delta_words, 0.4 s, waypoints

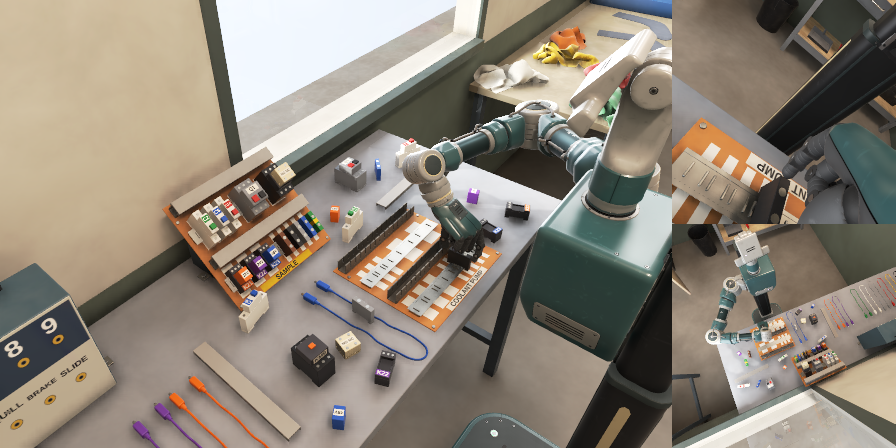R 262 832 867, 2 100 0, 76 -1 -64, 39, tips 14 11 124, 14 84 126, 6 45 62, -10 43 56, -22 42 51. Base. Camera 883, -2 65 76, 100 3 0

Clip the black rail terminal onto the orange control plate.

R left 1 up 15 near 1 ccw 1 tipleft 1 open 2t501499500i500500500m500499510r500498507l501497506 B500500500
